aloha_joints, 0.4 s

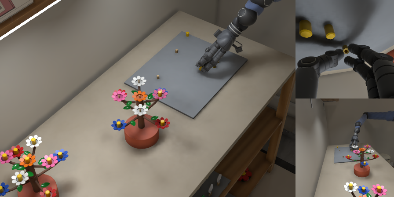R joints 106 80 -121 127 -33 -9 27, 687 -347 42, 53 44 -73, -30 90 33, 3, tips 0 -13 177, 15 16 179, -15 10 177. Torso joints 551. Base. Camera 307 1153 1390, 27 -65 -71, -93 -36 -3
[1.853, 1.402, -2.114, 2.214, -0.571, -0.152, 0.473, 0.02, 0.000, -0.013, 0.177, 0.015, 0.016, 0.179, -0.015, 0.010, 0.177, 0.551, 0.000, 0.000, 0.000]

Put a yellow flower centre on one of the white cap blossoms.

[1.769, 1.471, -2.137, 2.218, -0.336, -0.139, 0.335, 0.00, 0.000, -0.010, 0.176, 0.015, 0.012, 0.178, -0.015, 0.010, 0.177, 0.551, 0.000, 0.000, 0.000]
